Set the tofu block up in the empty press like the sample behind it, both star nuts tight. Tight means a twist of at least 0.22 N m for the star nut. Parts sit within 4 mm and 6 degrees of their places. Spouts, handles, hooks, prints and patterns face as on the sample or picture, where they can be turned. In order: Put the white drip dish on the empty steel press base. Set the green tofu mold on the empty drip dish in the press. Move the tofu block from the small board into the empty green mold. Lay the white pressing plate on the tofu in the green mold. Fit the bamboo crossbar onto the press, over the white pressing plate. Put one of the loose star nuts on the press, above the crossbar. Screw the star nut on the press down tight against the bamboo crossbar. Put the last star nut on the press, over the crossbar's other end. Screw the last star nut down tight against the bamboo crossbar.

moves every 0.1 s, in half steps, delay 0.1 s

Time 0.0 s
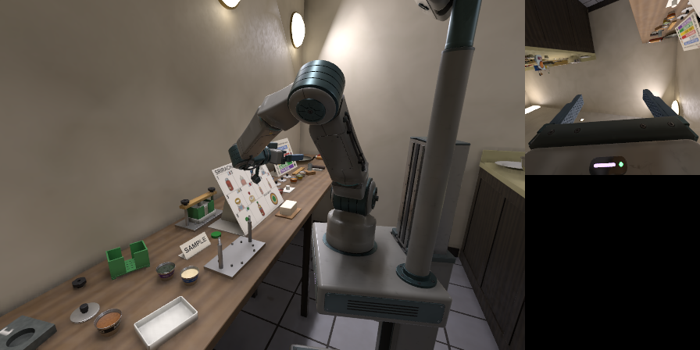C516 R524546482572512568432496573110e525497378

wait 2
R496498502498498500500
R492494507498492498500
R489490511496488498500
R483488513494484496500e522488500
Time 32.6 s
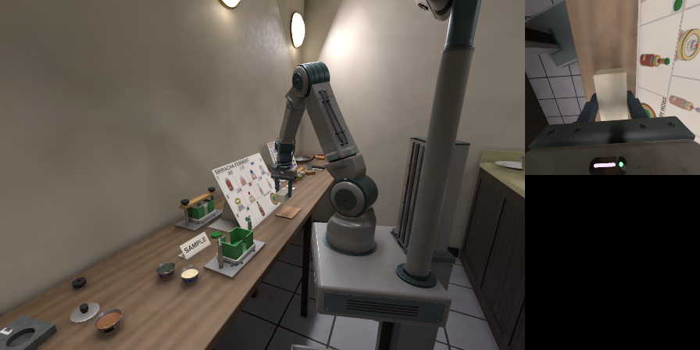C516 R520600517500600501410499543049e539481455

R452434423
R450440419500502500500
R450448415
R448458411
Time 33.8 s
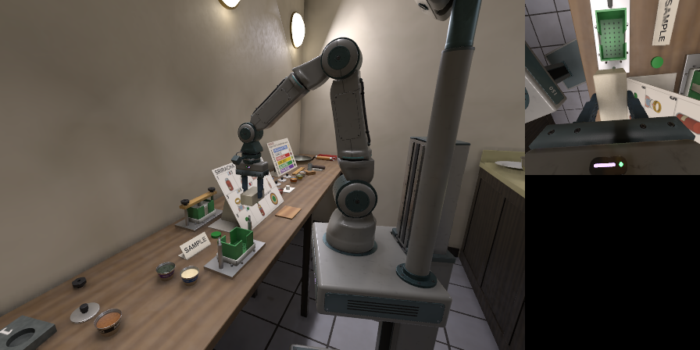C516 R486583460501600501411500546049e551473431

R443504408
R452530419498502502500
R464558438
R480580467e431518489
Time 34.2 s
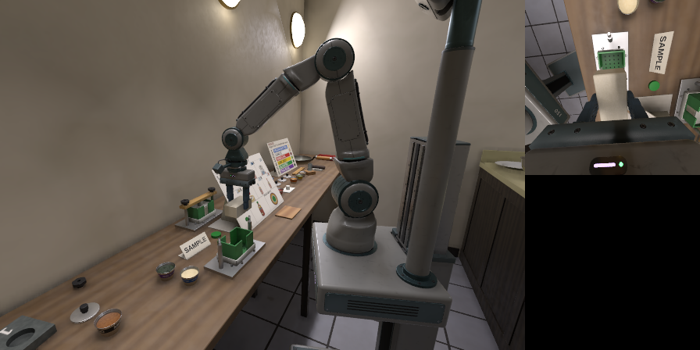C516 R475589443500600500412500547049e543475429

R493586490500502500500
R502568500
R502542502
R502518502
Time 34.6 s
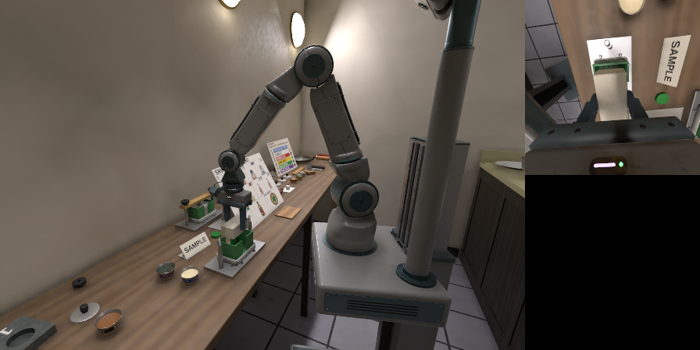C516 R474603442500600500412500548049e531479428

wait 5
R500498500500500500497
hold
hold
hold
hold
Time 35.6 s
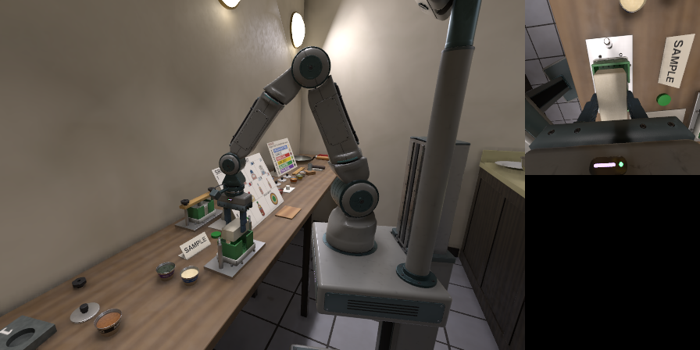C516 R474604442500600500412500548048e531479428

R500508500
R498520500
R498530500
R500536500
R500538500
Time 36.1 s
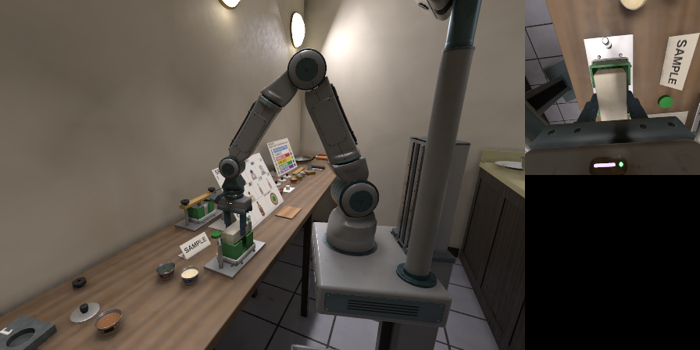C516 R474609442500600500412500548048e526481428

R500538500
R502534500
R502524500
R500512500
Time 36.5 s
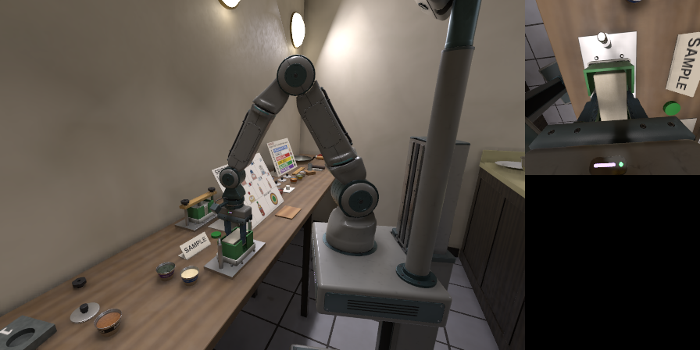C516 R474617442500600500412500547048e520484429

hold
hold
hold
R500502500
R500506500
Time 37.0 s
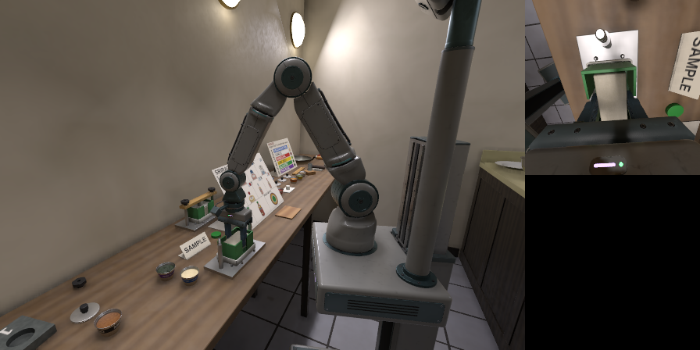C516 R474618442500600500412500547048e519485429

R500510500498502500500
R500510500
R502506500
R500498500
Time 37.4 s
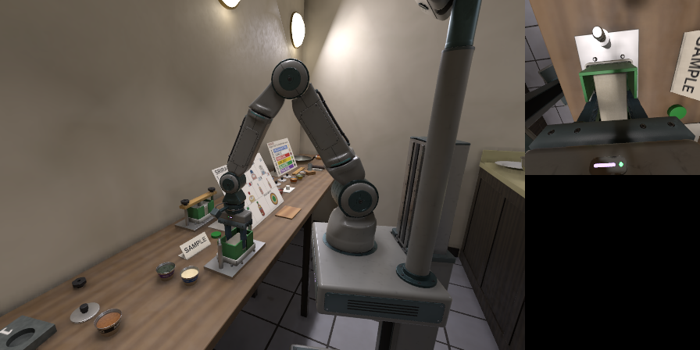C516 R474619442500600500412500548048e518485430

hold
hold
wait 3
R502500500500500500517
hold
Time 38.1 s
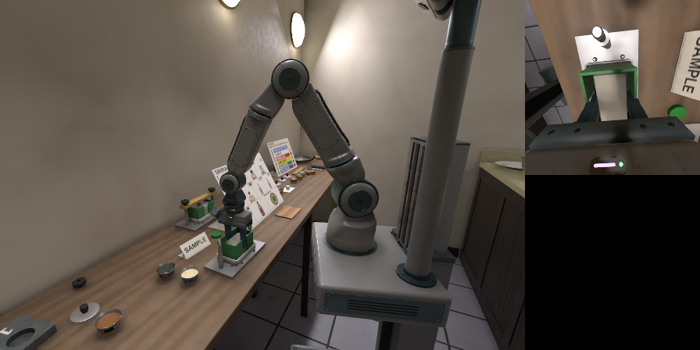C516 R474619442500600500412500548048e518485430

hold
hold
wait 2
R500486500
R500470500
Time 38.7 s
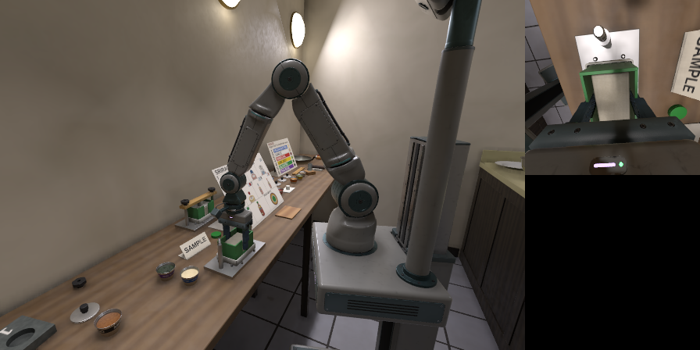C516 R474619442500600500412500548065e519485430

R500444500
R502426504
R508418526500508502500
R516422549498518502495
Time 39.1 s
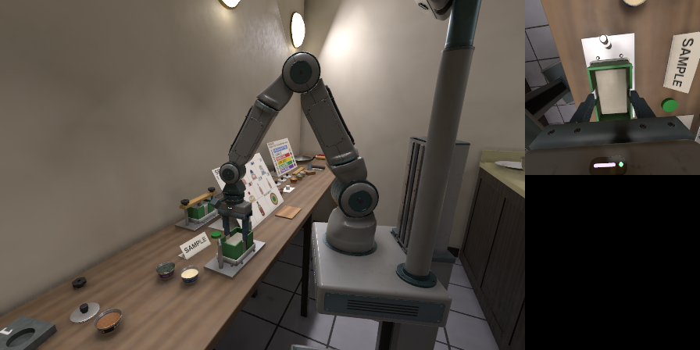C516 R475607442500600500413500549065e531479429

R521432573496526504500
R526440586496532504494
R529446592496534504500
R529446592496534502494
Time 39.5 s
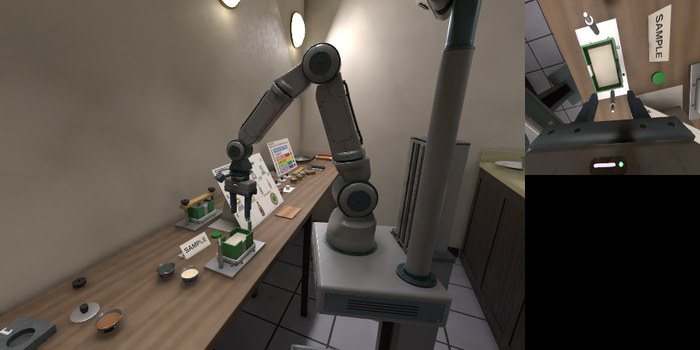C516 R479593458496600498424499565053e543475433

R529446592498534502500
R527444592498534504500
R529446592496532504500
R529446592496532504500
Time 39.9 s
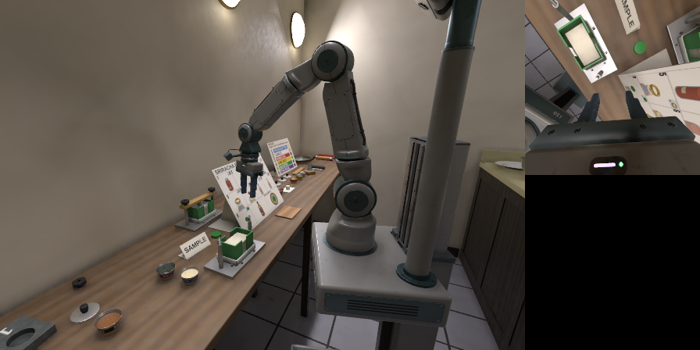C516 R486581477493600497442498582047e549474435

R529452594496534504500
R529460596498536504500
R533474598498536504500
R535490600498536506500
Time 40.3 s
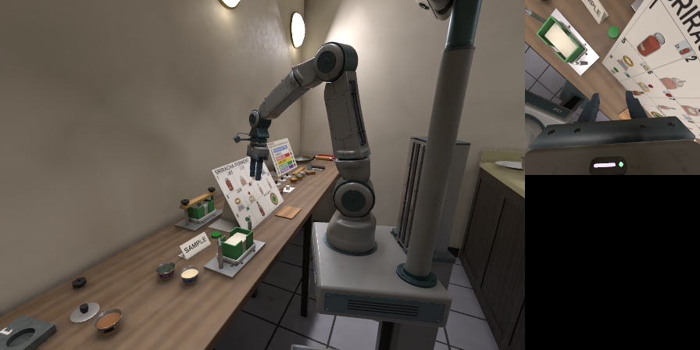C516 R492571497489599496464499593047e549474439

R539510599498534506500
R539526599500534506500
R541536597500534504500
R541540595500534506500e460526553
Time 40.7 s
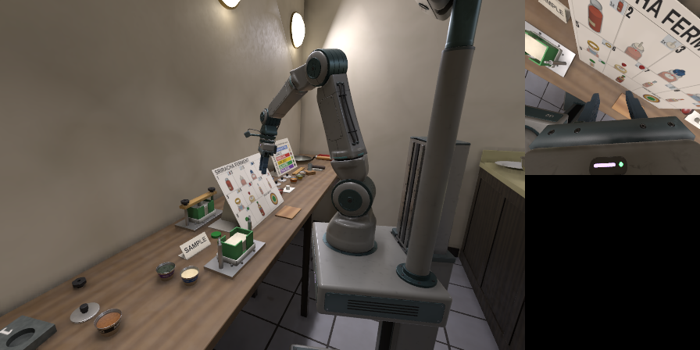C516 R500574518484599499489499599047e542478449

R541542595502534506500
R541542595502534506500
R543542595500534506500
R543544597500534506500
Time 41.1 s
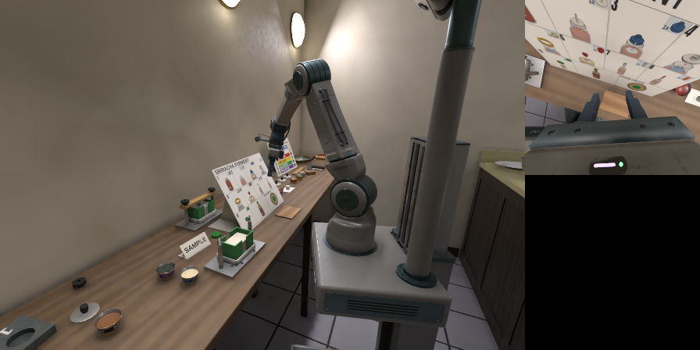C516 R509583538480598504514499599047e535485462

R541544597502534504500
R541542595502534504500
R543542595502534506500
R545542595504534506500
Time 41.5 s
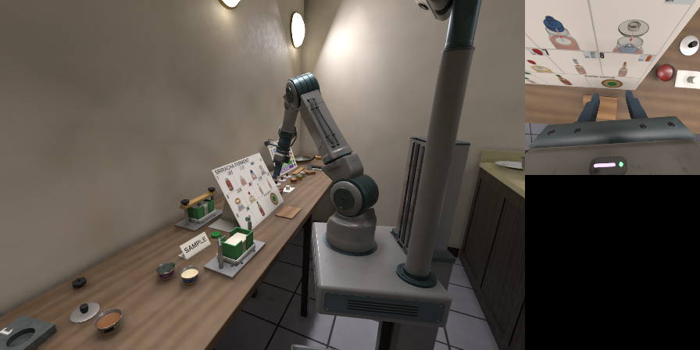C516 R518592558478597509537500593047e533494477

R545542595504532504500
R543542595504532504500e497560566
R543544597504534504500
R543544597506534504500
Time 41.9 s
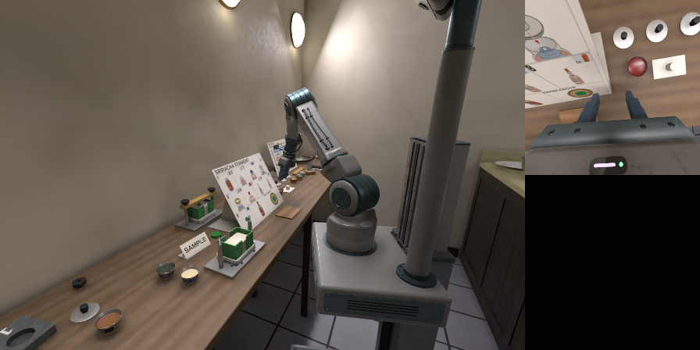C516 R527601578478596517558499581047e533507492

R543542597506534506500
R543540595504534506500
R541538591504532504500
R536536582504528504500
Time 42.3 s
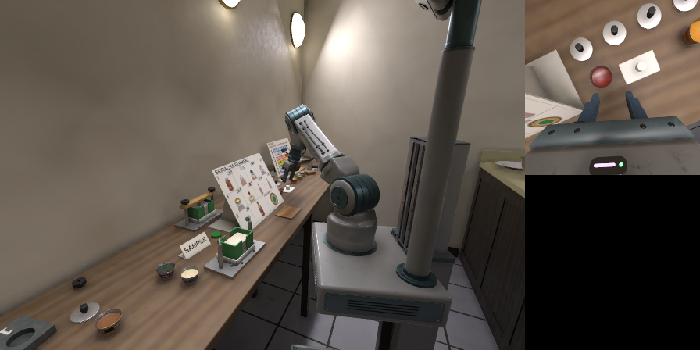C516 R536610598480595524576500565047e537522505

R526524558504520504500
R519514537504514502500
R507504518
hold
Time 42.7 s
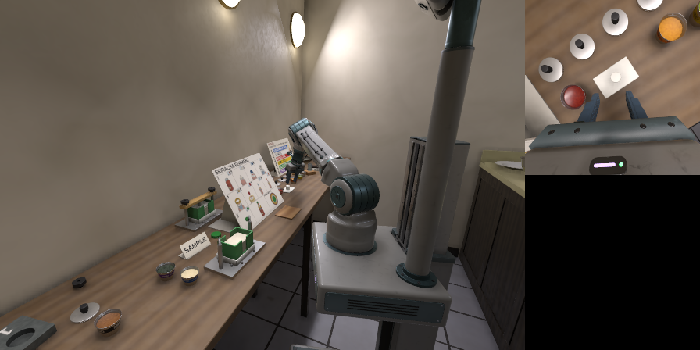C516 R542615610482594529584500554047e540531510

R500500500500500500500
hold
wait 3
R495508510
R490520523
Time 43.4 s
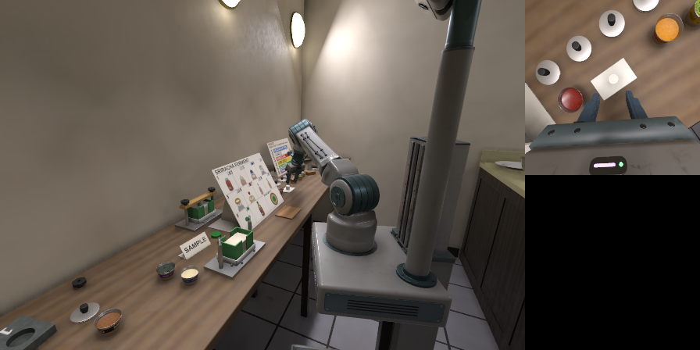C516 R542615610482594529584499553047e540532511

R486538533
R484548535
R486548527
R489538517
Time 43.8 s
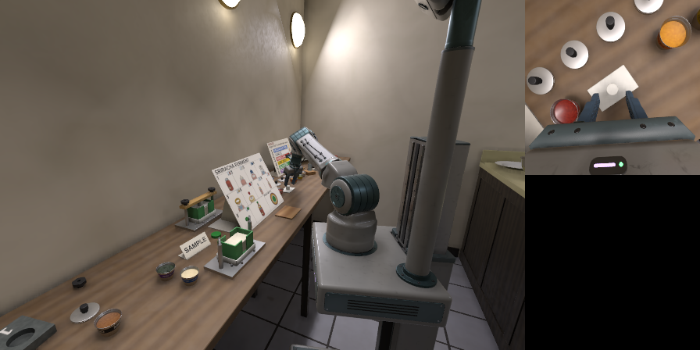C516 R539623616482594529584500554047e542544516

R496520506
hold
hold
R500498500500498500463
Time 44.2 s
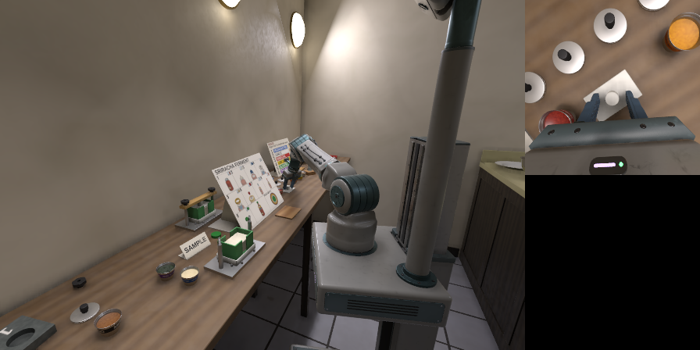C516 R538627618482594529584499554047e543547517

R500500500
hold
hold
hold
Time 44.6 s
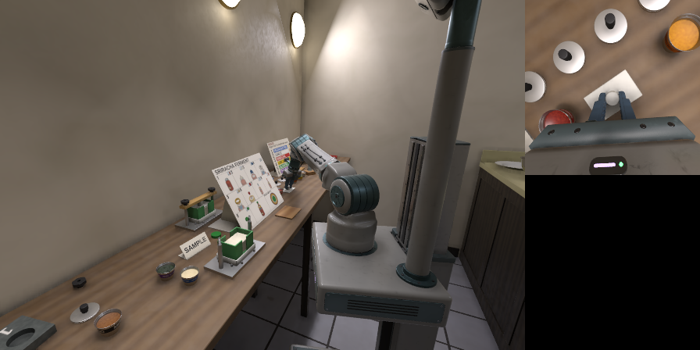C516 R538627618482594529584500554022e543547517

hold
R500488500
R500470498
R499442492e489462487
R498426478e478440475
R498430446
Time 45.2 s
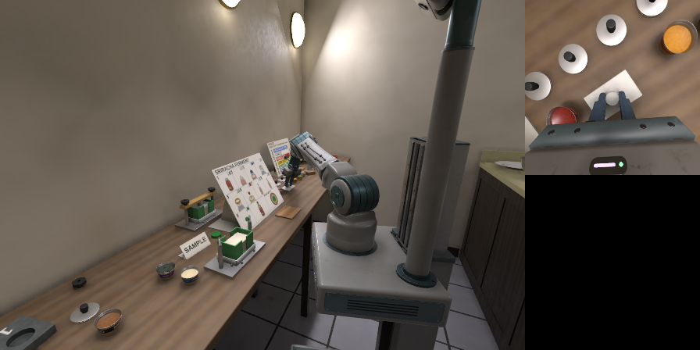C516 R538619617482594529584499554022e541539514

R496444414
R495456396
R496462392
R496464392
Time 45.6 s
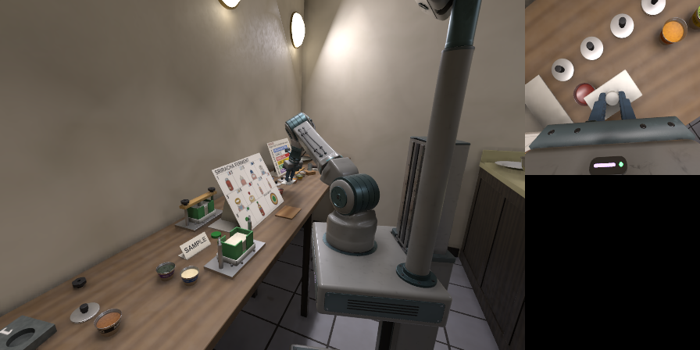C516 R537608599482594529584499554022e534516500

R496462392
R496460392e490420418
R496462392
R494462392
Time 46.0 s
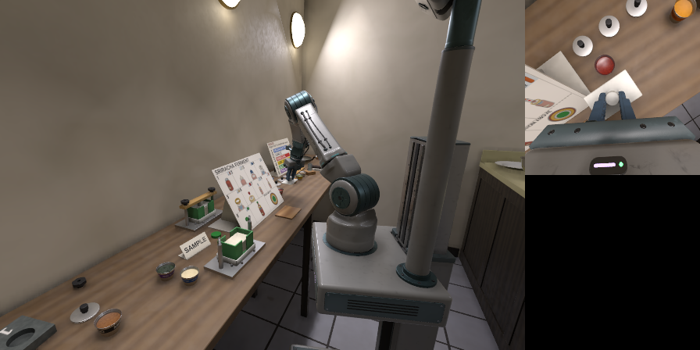C516 R536600577482594529584499554022e533498483

R496462392
R496462392
R496462394
R496462394
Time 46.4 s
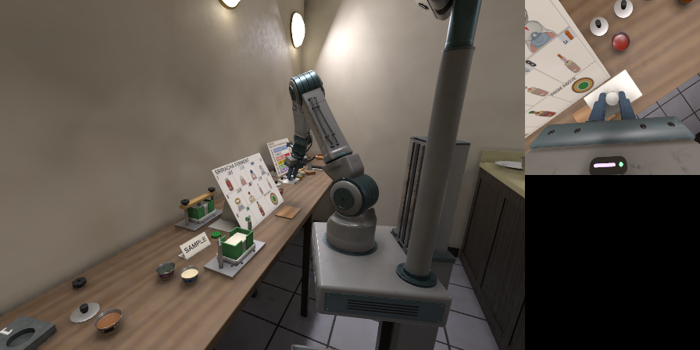C516 R535592554482594529584500554022e538484464

R496462394
R496460394500502498500
R497460396
R497464400
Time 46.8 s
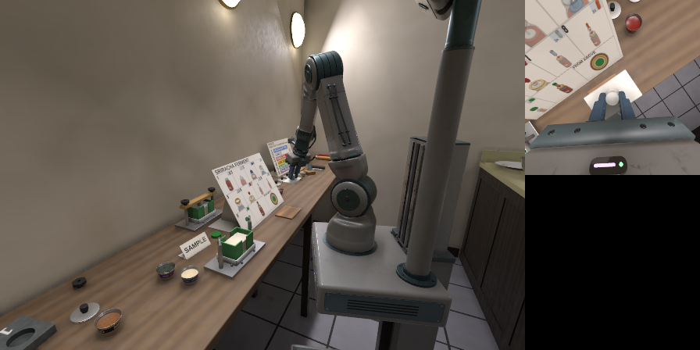C516 R534584532482594530585499553022e552474442

R495470408498500500500
R488470411
R473470406e615504448
R457474407e573508451
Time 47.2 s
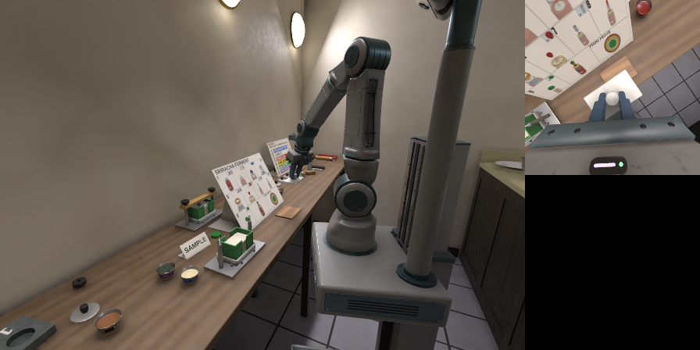C516 R532578512482594529584500554022e579472430

R438482414e534506466
R422490423
R415496428
R414498424500500500500
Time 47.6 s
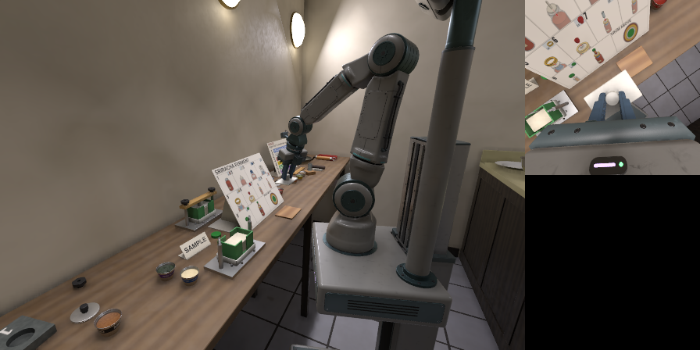C516 R519574494482594529585499553022e582473425

R420500419
R430500413
R437500406
R445500402
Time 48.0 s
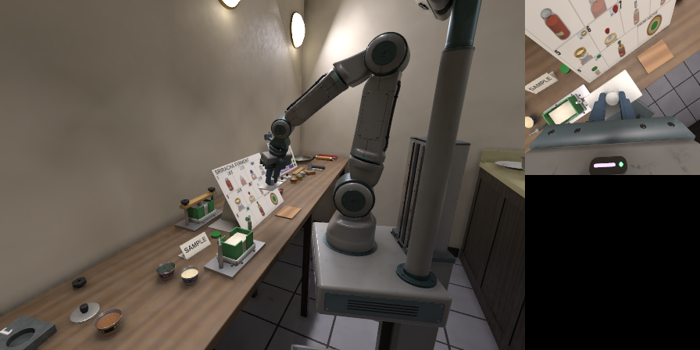C516 R503574477483594530585499553022e578472424

R449500399
R449500399
R449502401
R445518410
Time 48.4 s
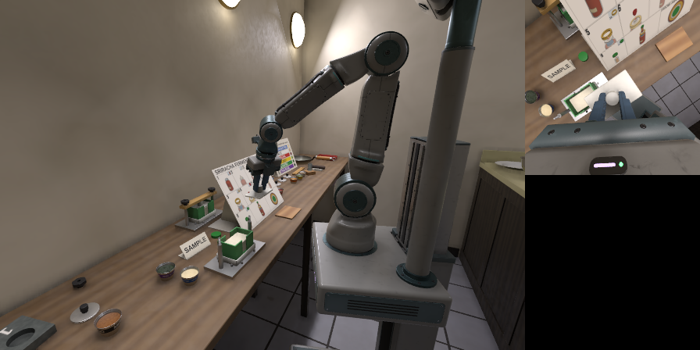C516 R492574456482594530585499553022e574472424

R442540422498502500500
R442566446
R446586474
R458596495
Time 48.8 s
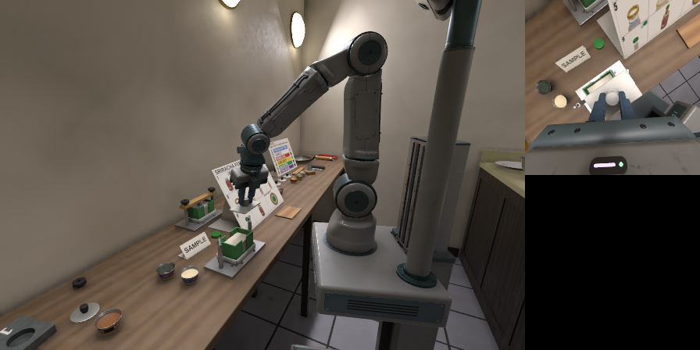C516 R480584442483594529585499552022e554473427

R464594503
R476576504e414522502
R490552503
R500526502
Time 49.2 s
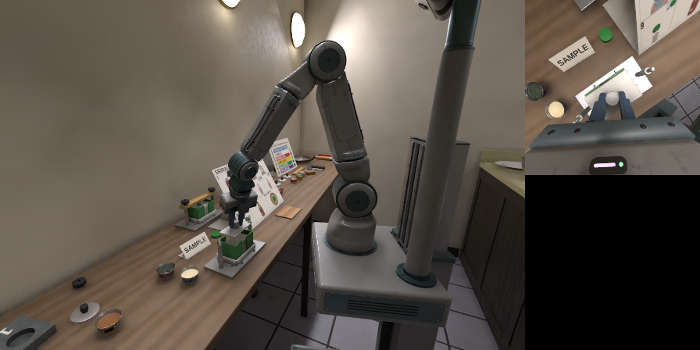C516 R473602442483594529585499552022e536477428

R502510502
hold
hold
hold
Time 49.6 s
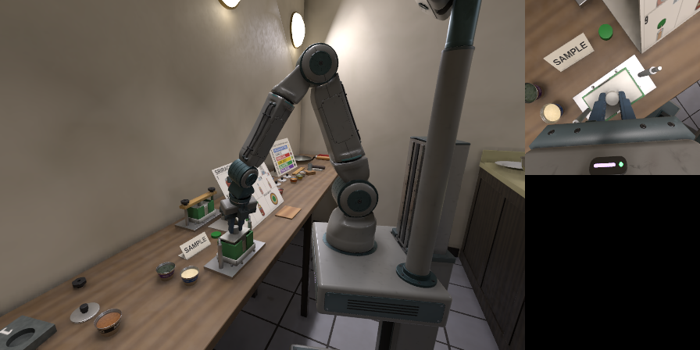C516 R474605442483594529585500552022e534477428

hold
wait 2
R502504500
R502508500500500502500
R502510500
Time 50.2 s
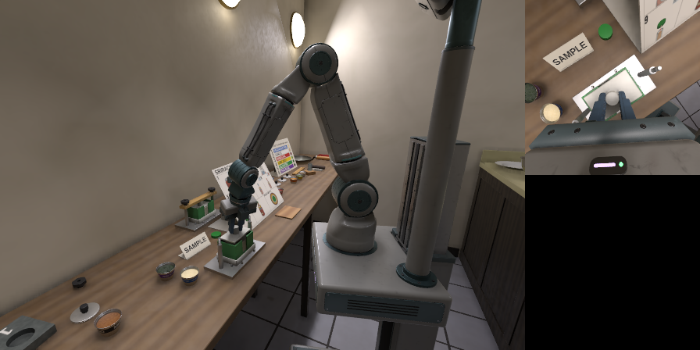C516 R474605442482594529585500552022e534478428

R500510498
R500510500
R500510500
R500510500
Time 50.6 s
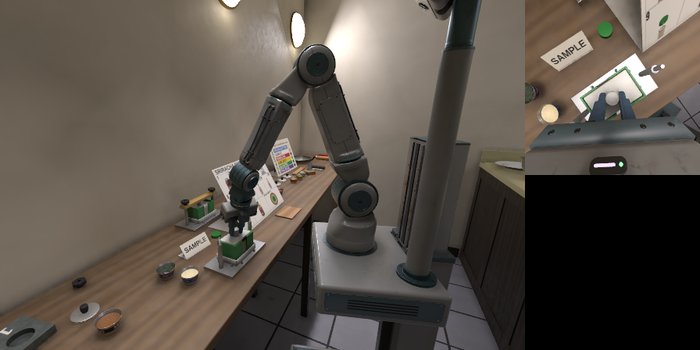C516 R474608442482594529585500552022e532478428

R500510500
R500510500
R500510500
hold
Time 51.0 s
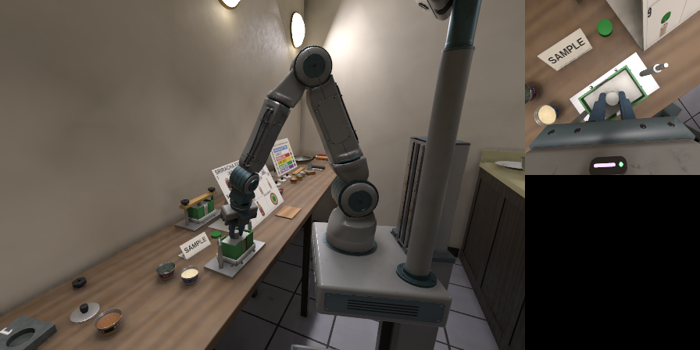C516 R474610442482594529585500552022e530479427

hold
hold
R500500500500500500512
hold
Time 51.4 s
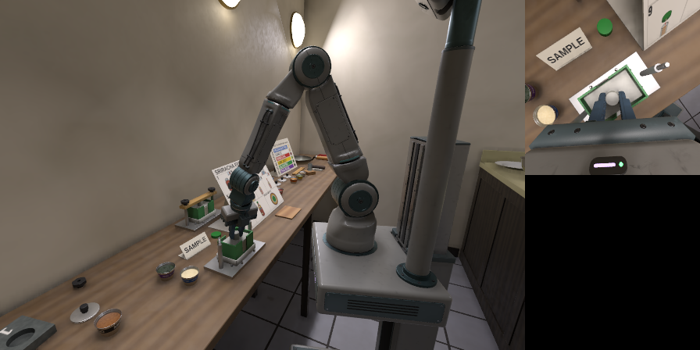C516 R474610442482594529585500552035e530479427

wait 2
R500498500
R500488500
R502472502
R505448508500502500500
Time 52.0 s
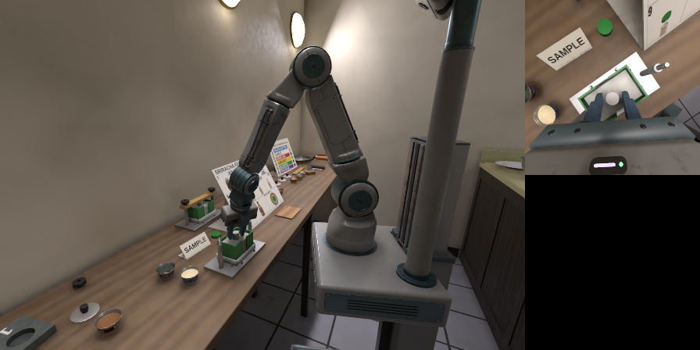C516 R474608442482594529585500552034e532478428

R507432518498506502500
R519432541494514504500
R531442566490522505507
R540450581488528505500
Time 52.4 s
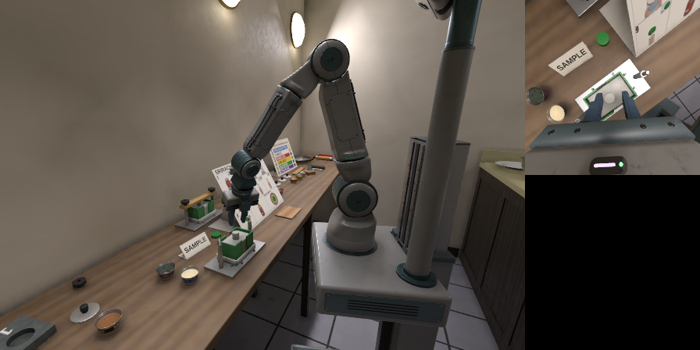C516 R477595448482594528589503546035e548474429

R540458585488530507507
R542468587489530509500
R543478591489530509507
R543490593489530509500
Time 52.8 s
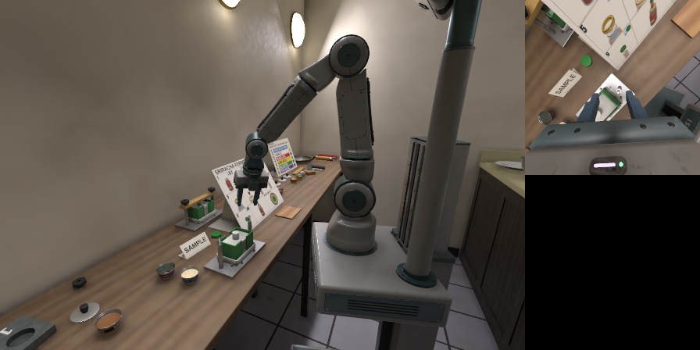C516 R486587466482596523596512526056e558472430

R543500593489530509500
R540506587491528509500
R533508576493524509500
R524508552496516504500
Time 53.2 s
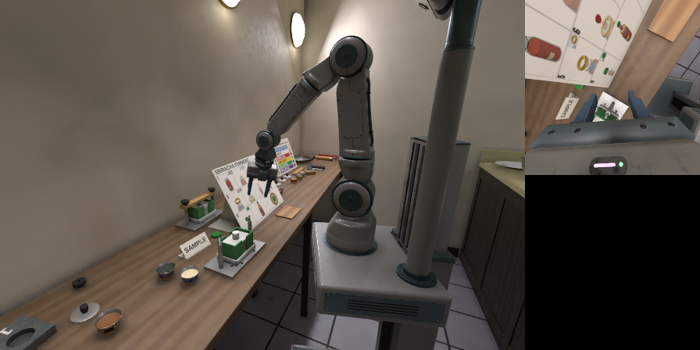C516 R494587485480596519598520504056e558472434

R514506533498510502500
R507502516
hold
hold
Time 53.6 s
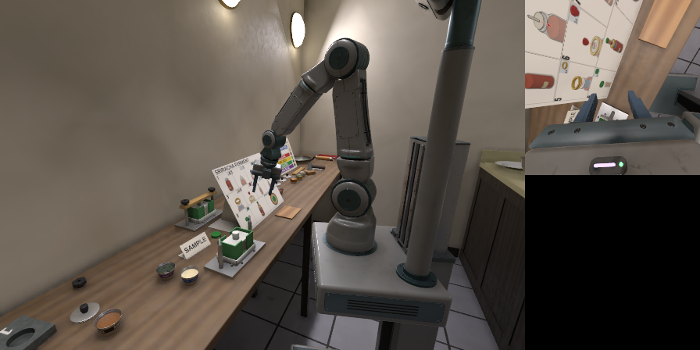C516 R497588491479596519598521498056e557473435

hold
hold
hold
B498500504
B496500509
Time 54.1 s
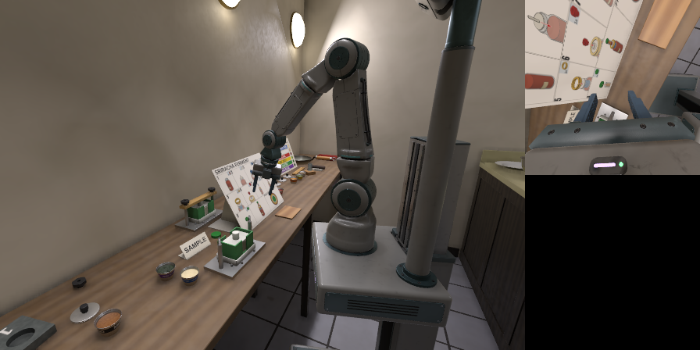C516 R497588491480596519598521498056e557473435

B493500517
B490500524
B487500531
B485499537
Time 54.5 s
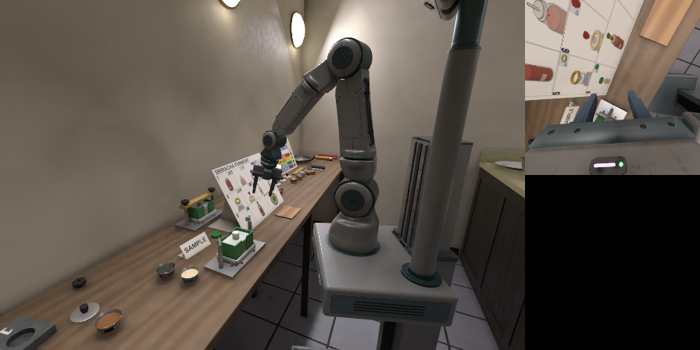C516 R497588486479596518598521503056e560473433

R500500498 B482499542
B479499547
B477499551
B475499558
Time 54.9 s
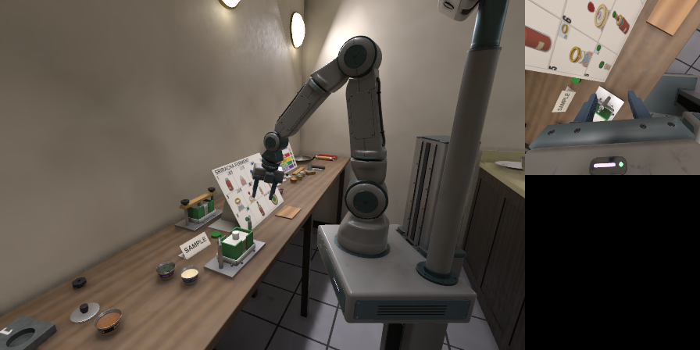C516 R498588474477596515597521515056e568473429

B473498563
B471498568
B469498571
R500500500 B468498574
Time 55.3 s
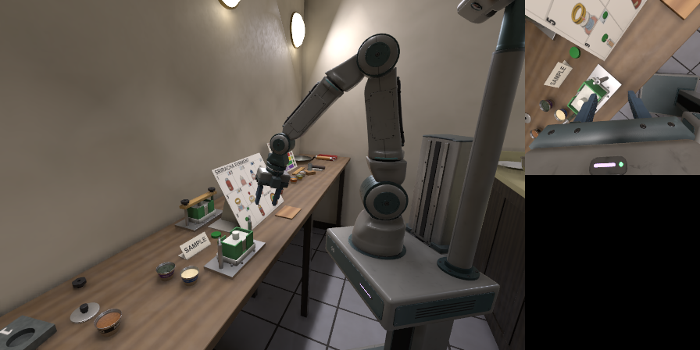C516 R502588456474596511592521533056e579473426

B466497578
B465497582
B464497583
R500500500 B463497584
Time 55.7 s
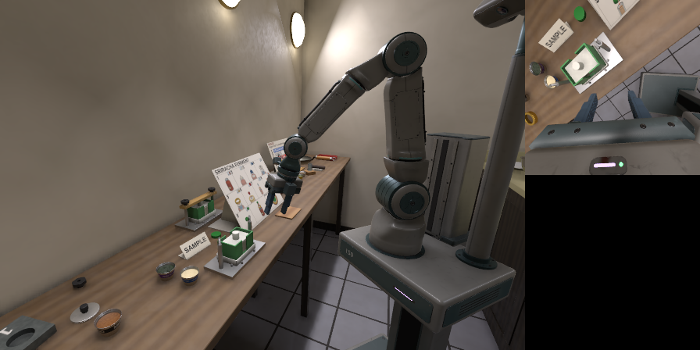C516 R511588436472596504582521553056e593473424

B462497587
B462496588
B462496589
B462496587
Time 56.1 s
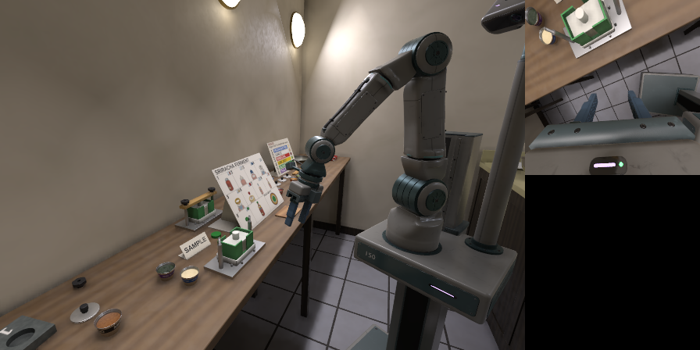C516 R526588417472596497565521573056e609473426

B462497585
B462497584
B463497584
B464496584
